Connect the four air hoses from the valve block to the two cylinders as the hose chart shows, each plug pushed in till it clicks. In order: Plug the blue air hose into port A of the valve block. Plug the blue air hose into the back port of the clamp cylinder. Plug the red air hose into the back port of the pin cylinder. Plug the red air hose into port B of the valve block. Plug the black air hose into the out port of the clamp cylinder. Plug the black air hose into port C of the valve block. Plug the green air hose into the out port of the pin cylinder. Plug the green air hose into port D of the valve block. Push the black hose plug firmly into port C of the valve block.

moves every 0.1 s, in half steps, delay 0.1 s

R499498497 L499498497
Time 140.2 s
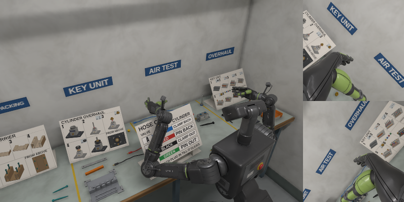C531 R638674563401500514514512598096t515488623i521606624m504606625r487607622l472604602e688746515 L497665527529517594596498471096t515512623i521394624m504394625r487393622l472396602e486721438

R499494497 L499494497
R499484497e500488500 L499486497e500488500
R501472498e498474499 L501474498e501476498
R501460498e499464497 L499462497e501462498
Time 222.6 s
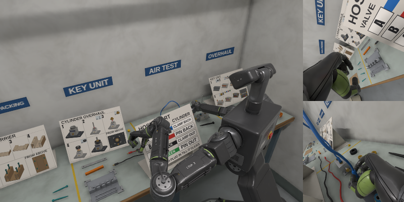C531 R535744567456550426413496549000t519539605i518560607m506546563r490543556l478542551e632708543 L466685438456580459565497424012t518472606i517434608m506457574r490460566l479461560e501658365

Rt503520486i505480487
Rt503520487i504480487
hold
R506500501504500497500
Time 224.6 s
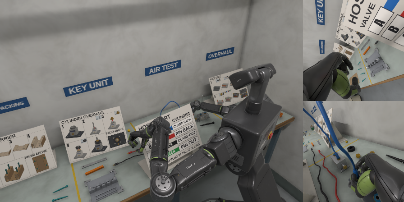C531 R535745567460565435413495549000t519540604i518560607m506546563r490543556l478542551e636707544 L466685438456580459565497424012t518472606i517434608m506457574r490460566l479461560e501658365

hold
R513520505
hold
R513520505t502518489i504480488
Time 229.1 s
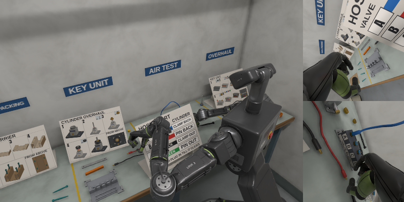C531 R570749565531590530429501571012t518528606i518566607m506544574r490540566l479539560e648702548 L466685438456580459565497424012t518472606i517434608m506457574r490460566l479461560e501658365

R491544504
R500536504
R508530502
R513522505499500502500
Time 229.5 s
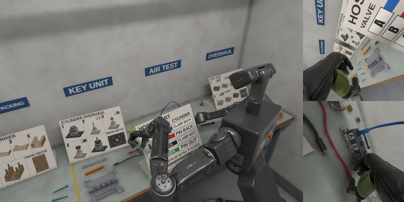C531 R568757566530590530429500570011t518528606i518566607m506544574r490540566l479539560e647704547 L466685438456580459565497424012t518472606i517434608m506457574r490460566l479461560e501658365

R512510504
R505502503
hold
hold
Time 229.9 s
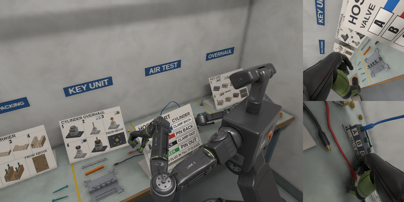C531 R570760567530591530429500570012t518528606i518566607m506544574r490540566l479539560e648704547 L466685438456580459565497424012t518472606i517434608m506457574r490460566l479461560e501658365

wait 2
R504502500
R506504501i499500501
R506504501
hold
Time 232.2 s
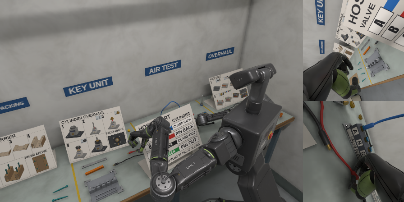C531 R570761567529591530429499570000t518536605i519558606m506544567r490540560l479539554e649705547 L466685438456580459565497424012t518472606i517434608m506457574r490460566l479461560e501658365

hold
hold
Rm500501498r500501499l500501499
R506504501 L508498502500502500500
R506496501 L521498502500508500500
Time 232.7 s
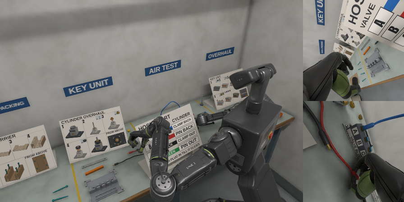C531 R570761567529591530429499570000t518536605i519558606m506544563r490541557l479541552e649705547 L466685438456580459565497424012t518472606i517434608m506457574r490460566l479461560e501658365

R511488501501502498500r499501499l500501499 L538496502500514500500
R515482501500506500500 L549496501500518500500
R519480499500510500500t502514492i503486492m500501499 L554498501500520500500
R523482499500514500500t502510494i502489494m500501498r500501498l500501499 L549498501500520500500
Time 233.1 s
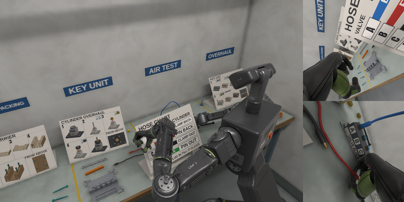C531 R572759567530591529431500572000t518536605i519558607m506545563r490542556l478542551e650704547 L473685439452580464557497418012t518472606i517434608m506457574r490460566l479461560e503656362

R523486499500514500500t501507496i501492496m500501499r500501499 L538498502500514500500
R513492500500508500500 L520496501500508500500
R504496500m500500501
hold
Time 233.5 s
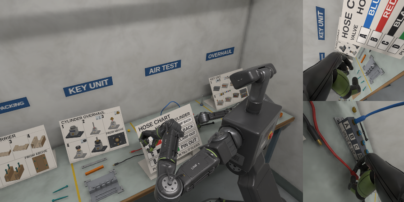C531 R576757567532591527437500577002t518535605i518558607m506546562r490543555l478543550e651704547 L479685439448580468549497413012t518472606i517434608m506457574r490460566l479461560e505653359

L503498499
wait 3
L503498499
hold
hold
B499499498
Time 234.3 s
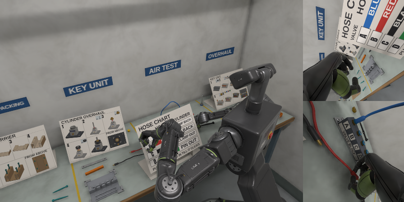C531 R575757567533591527437500577002t518535605i518558607m506546562r490543555l478543550e651704547 L479685439449580468549497413012t518472606i517434608m506457574r490460566l479461560e506653358

B493494490
B482486478
L512494499500500500500 B471478464
B461471452
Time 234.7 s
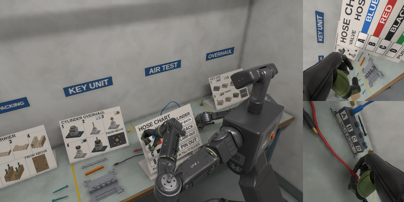C531 R590757568535590525441500581002t518535605i518558607m506546562r490543555l478543550e666704543 L487686446448580472543497410012t518472606i517434608m506457574r490460566l479461560e509653364

B455466443
B451464438
B450464437
B452466441
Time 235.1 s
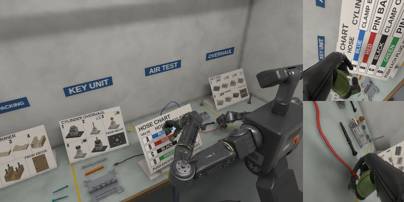C531 R640757565538591518457500590002t518535605i518558607m506546562r490543555l478543550e708704527 L517685464443580481527497404012t518472606i517434608m506457574r490460566l479461560e522653378

B458469447
B466475456
B476481468
B487490483
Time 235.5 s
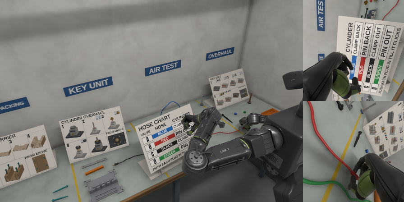C531 R675756556540591513469499595002t518535605i518558607m506546562r490543555l478543550e738704510 L540684472441580489514497401012t518472606i517434608m506457574r490460566l479461560e533653388

hold
L489504505
hold
hold
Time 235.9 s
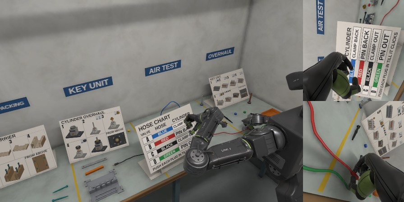C531 R676757556540591513470500595002t517535605i518558607m506546562r490543555l478543550e739704509 L539685473441580489513497401012t518472606i517434608m506457574r490460566l479461560e534653388

hold
hold
hold
hold
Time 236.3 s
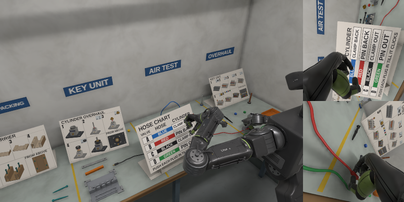C531 R677757556540591513470500595002t517535605i518558607m506546562r490543555l478543550e739704509 L540685473441580490513497401012t518472606i517434608m506457574r490460566l479461560e534653388

hold
hold
R511494495 L502492518498502496500
R521492492 L506488543497506490500
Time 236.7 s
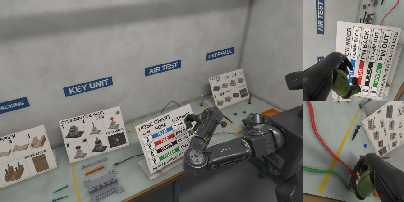C531 R676757556540591513470500595002t517535605i518558607m506546562r490543555l478543550e739704509 L539685474441580490513496401012t518472606i517434608m506457574r490460566l479461560e534653389

R535490493500500498500 L511486569496510483500
R549488497500502496500 L519488588494512479500
R566486499503502492500 L536494598494512477500
R578486500503504490500 L554502600494514477500
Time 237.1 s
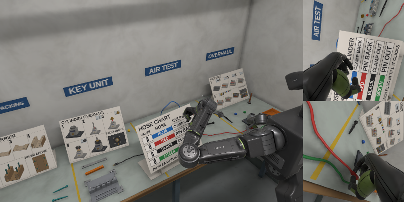C531 R685754555542590513471500596002t517535605i518558607m506546562r490543555l478543550e745702508 L542683490452587490505492400012t518472606i517434608m506457574r490460566l479461560e531662405

R586488505503504486500 L569516591498512484500
R587490511504504484500 L578530580501510490500
R583494514504504484500 L581544571503508494500
R577496516503504486500e535468493 L580554564504504498500e533534576
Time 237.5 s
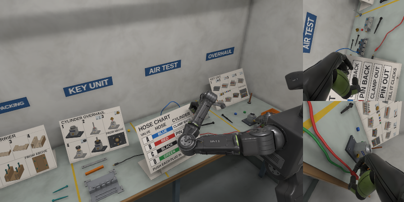C531 R703752557551585514473500596002t517535605i518558607m506546562r490543555l478543550e756695505 L557688510462592492495490401012t518472606i517434608m506457574r490460566l479461560e534671430

R571500517503504486500e529470495 L579564558506502503500e535536568
R564502519503504486500 L577570554506502505500
R556506518503502490500 L571580551507500509500
R549508515503502492500 L565586551507498511500
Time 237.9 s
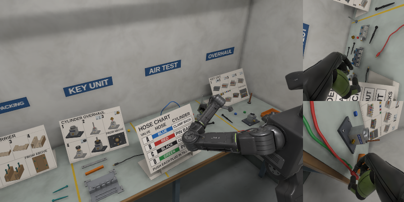C531 R718752561560579515476500597002t517535605i518558607m506546562r490543555l478543550e762689503 L574703523460591495494492401012t518472606i517434608m506457574r490460566l479461560e542679446

R539510514503502494500 L557588552507496513500
R531512511 L549592553507494515500
R525514509 L541598552508492517500
R519514506 L535598554508492517500e562536538
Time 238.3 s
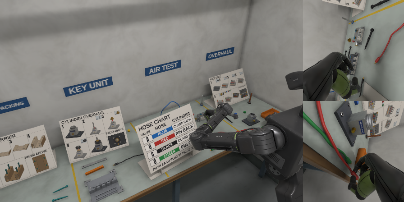C531 R726755564562577515477500597002t517535605i518558607m506546562r490543555l478543550e765687502 L585723535451587497498495400012t518472606i517434608m506457574r490460566l479461560e554689457

R512516503 L525590549507492515500
R506514503 L516576544505494513500
R500510500t502507497i502492495r500500501l500499501 L509558531503494510500
R498506498 L504538521503496508500
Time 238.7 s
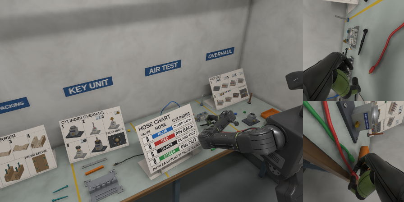C531 R729759566562577515477500597002t517535605i518558607m506546562r490543555l478543550e766688501 L591741546442581496504498400012t518472606i517434608m506457574r490460566l479461560e567696465

L499518510
hold
L496498498
R500498498
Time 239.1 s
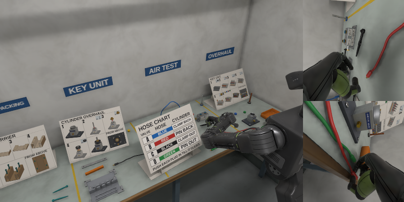C531 R729760565562577515477500597002t518535606i519557606m506546562r490543556l478542551e765688501 L591745548440580496506500400012t518472606i517434608m506457574r490460566l479461560e572698467

hold
hold
L496498498
R498496496 L494498497
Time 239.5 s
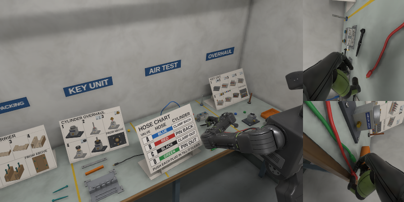C531 R729760566562577515476500597002t518534606i519557606m506546562r490543556l478542551e765688501 L591745548440580496506500400012t518472606i517434608m506457574r490460566l479461560e572698467

hold
L498498498
hold
hold
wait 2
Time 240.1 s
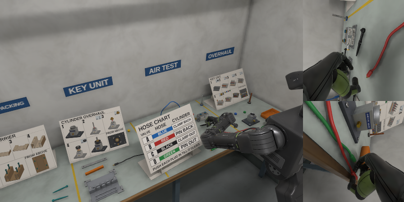C531 R729760565562577515477500597002t519534606i519557606m506546562r490543556l478542551e765688501 L590745548440580496506500400012t518472606i517434608m506457574r490460566l479461560e572698466

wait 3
L504518496500496500500
L511538495502492500500
L511550493502492500500
L507550493500494500500
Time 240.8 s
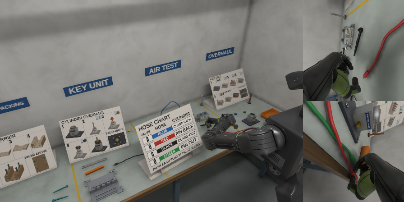C531 R729760565562577515477500597002t519534606i519557606m506546562r490543556l478542551e765688501 L592750548440580495509500400012t518472606i517434608m506457574r490460566l479461560e576701466

R498498498 L499540494
R498500498 L492528495
R500502498 L484518494
R500504498 L484514496
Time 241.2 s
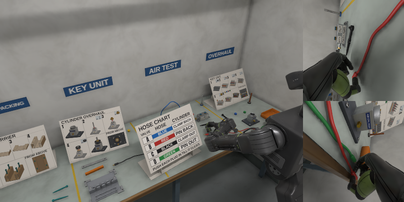C531 R729760565562577515477500597002t518534606i519557606m506546562r490543556l478542551e765688501 L591758547440580493512500401012t518472606i517434608m506457574r490460566l479461560e578703466

Rt501511495i501490494l501500500 L488506497
Rt501513494i501488493 Le496496504
Rt502515492i503486491
Rt502517491i502485490
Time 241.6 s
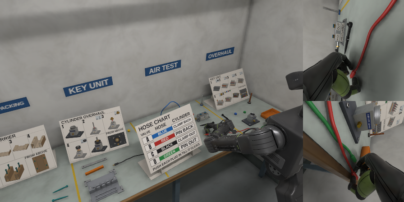C531 R729760565562577515477500597002t518535605i520557606m506546562r490543556l478542551e765689501 L589760547440580493511500401011t518472606i517434608m506457574r490460566l479461560e577703465

Rt504519489i499484489
Rt504520489i502482488
hold
Ri504482488 L498502498t500495500i501505500
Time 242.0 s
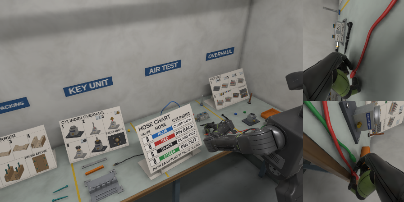C531 R729760565562577515476499597001t517535605i519557606m506546562r490543556l478542551e765689501 L589760547440580493511500401011t518472606i517434608m506457574r490460566l479461560e576703465

L498506498
L498508498
Li500504500
Li500504501
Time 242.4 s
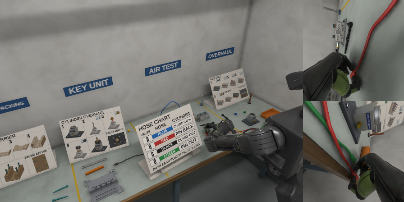C531 R729760565562577515476500597001t517535605i519557606m506546562r490543556l478542551e765689501 L589760547440580494511501401005t517468606i518438607m506457574r490460566l479461560e577703465

Lt500499501
Lt500497501i500504501
Li501504501
Lt501500500i500502500
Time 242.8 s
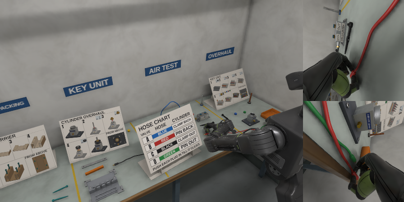C531 R729760565562577515476500597001t517535605i519557606m506546562r490543556l478542551e765689501 L589760547440580494511501401002t517466607i518440607m506457574r490460566l479461560e577703465

Lt502496497i501505497m500500499r500500499
Lt503487492i503513492m500500497r500500497l500500498
Lt503479487i504519488l501500497
Lm500500497r500500497
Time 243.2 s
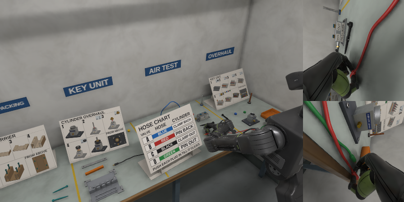C531 R729760565562577515476500597001t517536605i519557606m506546562r490543556l478542551e765689501 L589760547440580494511501401001t517465605i520442606m506457573r490460565l479461559e577703465

Lt503480488m500500497r500500497l501499497
Lm500500497r500500497
Lt505479487i503519488m500500497r500500497l500500498
Lm500500497r500500497l500500498
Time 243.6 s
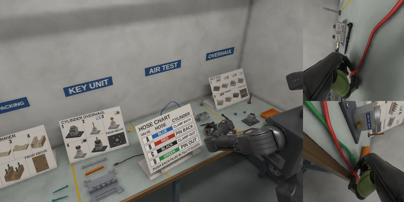C531 R729760565562577515476500597001t517536605i519557606m506546562r490543556l478542551e765689501 L590760547440580494511501401001t516465606i519442607m506457569r490460561l479460555e577703465

hold
Lt504479486m500500497r500499497l500499498
hold
R503494492500500504500 L496500496501498494500
R505482486496502516500 L498488498502498484500m500499498r500499499l500499499
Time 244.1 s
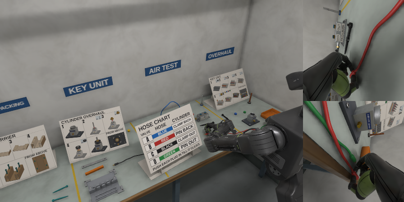C531 R729760565562577515476500597001t517536605i519557606m506546562r490543556l478542551e765689501 L589760547440580494511501401001t517465606i519442607m506457565r490459558l479460552e577703465

R506470484495504530500t503517491i504483488 L500476502503500470500
R504466484494504542500t503512494i503487491r500501499l500500499 L501468506504500456500t504481487i503518488l500499499
R501468490493504550500t502508497i502491494m500500499r500501498l500501499 L505468507505498448500t503485491i502514492m500499498r499499499l500499499
R498472496491504553500i502491495r500501499 L509470507505498446500t502489494i501510495r499499498l500499498
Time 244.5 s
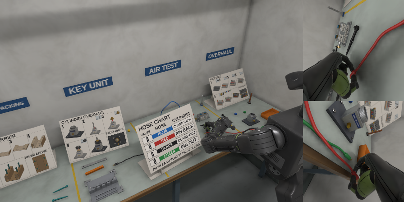C531 R729756563546588512478498598001t518536605i519557606m506546562r490543556l478542551e772680498 L590757548458591495512500401001t517465606i519442607m506456563r490458557l478459551e571702462

R492472501491506553500 L513472511507500446500t502491495i501509496l500499499e474492481
R486472503489506553500t502511494i502489493m500499501l500499501 L517474514507500446500r500499499e480494484
R479472504489506553500t502510495i502490494 L525474515505500446500t502490494i502510495m500500501r500499500e487500489
R472472503489506553500t502511494i502489493 L535474514505498446500t501490494i502509495e495506491
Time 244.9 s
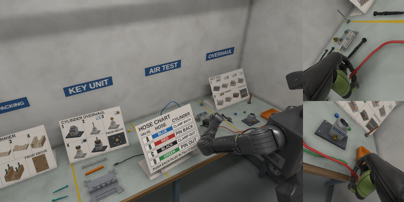C531 R725750563504600503484498599001t518535606i519557606m506545562r490544555l478542550e779665493 L596751552501600501513500401001t518465606i518442608m506455562r490457555l478458550e565702457

R464470500489504553500t501510495i502490494 L541470512507498446500t501491495i502508495
R458468500491502553500t501508496i499492495 L545470513507500446500
R452470499491502551500t501507497 L547472511505500448500
R448470499493500548500r500499500l501500500 L551470511505500452500
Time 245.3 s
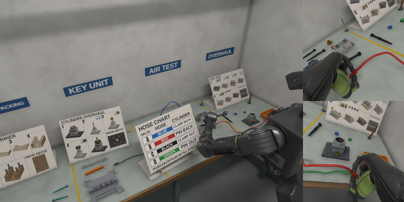C531 R716745563465594495487500599001t518535606i521557606m506545562r490544555l477542551e780662492 L606745555539592505513500401001t518465606i519442607m506455563r490457555l478458550e565704456

R446470497494500544500i500492496 L553472511506500456500
R444472494494500540500t502508496 L557474510506500460500
R444474492496500536500 L556476508506498464500
R443476490497500534500 L554474505505498466500
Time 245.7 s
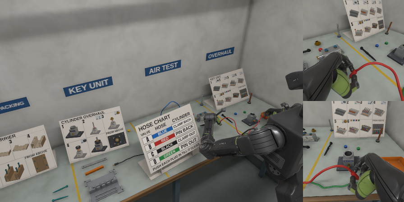C531 R704738563439578491486500599002t518534606i519557606m506545562r490543555l478542551e780665493 L619739558566575509513500401001t518465606i519442607m506455563r490457555l478458550e570708456

R435468489495500532500 L545460509505496468500
R427456491495496530500 L533442511505490470500
R431446491498494522500 L499422514504482480500
R439442492499492510500 L465410512503474492500
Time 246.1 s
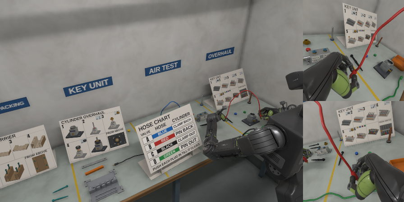C531 R689731562423562488485500599002t519534606i519557606m506545562r490543555l478542551e778671494 L628729561580558515519500402001t519465606i519442607m506455563r490457555l478458550e573710456

R442438492500492504500 L445404508502466498500t500490495i501510495
R441438492500492502500 L443404504502462500500
R435442491500494502500 L444406500502456500500t501487493i502512493l500501501
R430444493500494502500 L444412496502452500500t501485491i503514491
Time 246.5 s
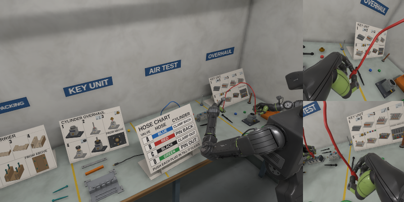C531 R678720561422560484480500598002t519534606i519557606m506545562r490543555l478542551e776668498 L618711564575557533539501408001t518465606i518442608m506455563r490457555l478458550e570708455

R430450493502496504500 L446422493504448498500t502483490i503516489
R434456495 L449434489504446498500t502482489i502518488l501500500
R438464498500500504500 L453448483502446500500t503480487i504519486e525506513
R442470500500502504500e465540525 L458458480500446500500e515496516
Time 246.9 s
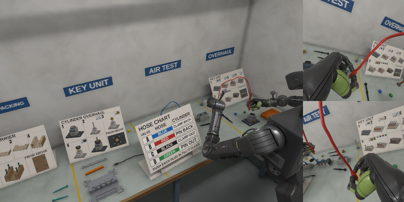C531 R662708560421558482477499597002t519534606i519557606m506545562r490543555l478542551e769674505 L604693563555555563574502433001t517465606i519442608m506455563r490457555l478458551e575710456

R447478503 L462468478502448498500e508490517
R454484501500504502500 L468478477502450498500e504488519
R464488502 L476486479500460500500e498484518
R474494501 L484492484500472500500e501488514
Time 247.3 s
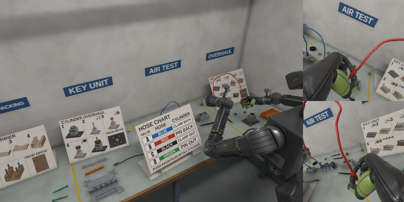C531 R651704561419556483479499598002t519534606i519557606m506545562r490543555l478542551e762681509 L596687559529553580594502465001t518465606i518442608m506455563r490457555l478458551e575708459

R486496501502502500500 L491496491500484500500
R494496497 Lt502483489i504516488
Lt501487493i503513492m500500499r500499499l500499499
Lt500491495i502509494
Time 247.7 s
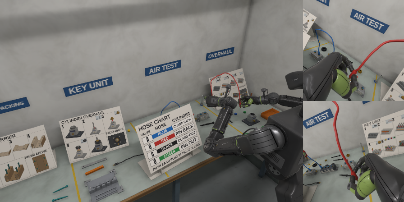C531 R649704562419556484480498598002t519534606i519557606m506545562r490543555l478542551e761682510 L594686558521553582597502474001t518465606i518442608m506455563r490457555l478458551e576707460

hold
Ll500501500
R498500498t500508496
R496500496 Lm500500501r500501501l501501501
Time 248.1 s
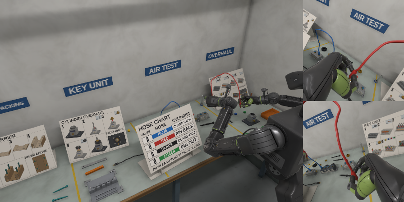C531 R649704561419556484480498598002t519534606i519557606m506545562r490543555l478542551e761682510 L594686558521553582597502474001t518465606i518442607m506455562r490456555l478458550e576707460

hold
hold
hold
B502498501
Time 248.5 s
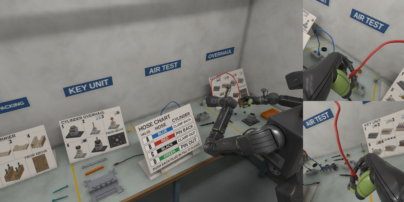C531 R649704561419556484480498598002t519534606i519557606m506545562r490543555l478542551e760683510 L594686558521554582597502474001t518465606i518442607m506455563r490457556l478458551e576707460

B509493504
B519485509
B530477515
B539470519
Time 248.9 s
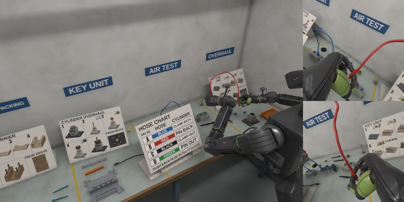C531 R647704566419556483478498598002t519534606i519557606m506545562r490543555l478542551e760683516 L593686562519553583597502476001t518465606i518442607m506455563r490457556l478458551e577707464

B546465522
B549462523
L500500500500500502500 B549462524
B548464523
